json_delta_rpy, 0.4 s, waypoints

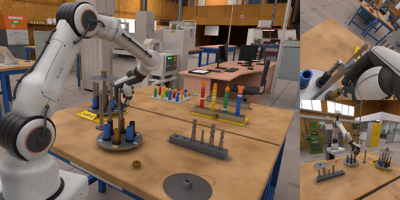R 643 -17 164, 1 5 -100, 34 94 5, 0, tips 22 57 176, 34 76 177, 9 77 178, -14 61 80, -31 59 72. Base. Camera -402 -498 539, 91 30 -28, 32 -95 3

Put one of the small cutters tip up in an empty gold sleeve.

{"arm": {"position": {"x": -0.5, "y": -0.3, "z": -7.6}, "thumb": {"thumb_x": 0.9, "thumb_y": 10.7, "thumb_z": -3.7}, "index": {"index_x": -1.7, "index_y": -6.1, "index_z": -2.4}, "middle": {"middle_x": -0.1, "middle_y": -4.9, "middle_z": -1.9}, "ring": {"ring_x": -0.1, "ring_y": -0.3, "ring_z": -0.2}, "little": {"little_x": 0.7, "little_y": -0.5, "little_z": 0.5}}, "base": {"forward": -0.1, "left": 0.0, "turn_left": 0.0}}
